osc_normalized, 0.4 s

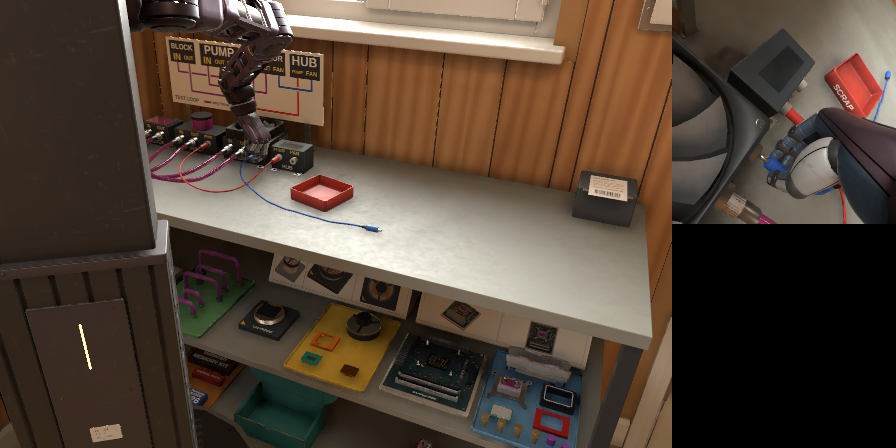R 505 -316 42, 20 28 -94, -59 -73 -35, 8, tips 12 28 104, 20 48 105, 5 48 105, -9 36 47, -18 35 43. Base. Camera -886 -204 592, 85 -21 -48, -23 -97 2

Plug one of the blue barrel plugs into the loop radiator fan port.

[0.033, -0.020, 0.002, -0.002, 0.007, 0.022, 1.00, 0.000, 0.000, 0.000, 0.000, 0.000, 0.000, 0.000, 0.000, 0.000, 0.000, 0.000, 0.000, 0.000, 0.000, 0.000, 0.000, 0.000, 0.000]
